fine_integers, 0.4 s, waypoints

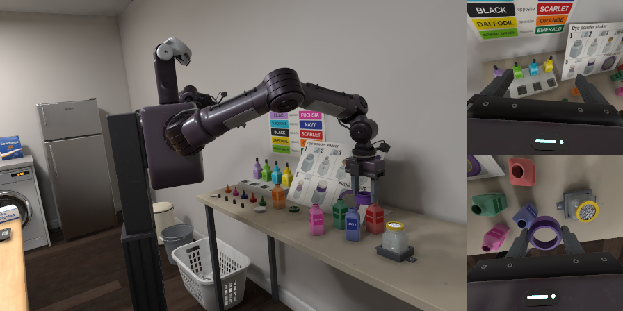R 588 -326 161, 0 1 -100, 24 -97 -1, 56. L 409 356 365, 79 -10 -61, -6 -99 9, 110. Base. Camera -38 -1143 509, 25 95 -18, 96 -27 -9
58800,-32628,16084,-31132,-3738,58,5573,40893,35639,36453,27210,-141,13379,11000,0,0,0

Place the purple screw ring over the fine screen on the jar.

60715,-40348,14175,-29804,-9876,41,4589,40912,35677,36430,27209,-145,13392,11000,-5,-2,-1
